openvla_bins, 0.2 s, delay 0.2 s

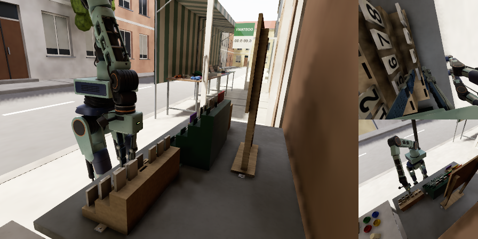R -179 150 691, -4 96 28, -91 -15 38, 24. Base. Camera 422, 4 -96 -29

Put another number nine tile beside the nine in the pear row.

128 128 128 128 127 128 2 128 128 128
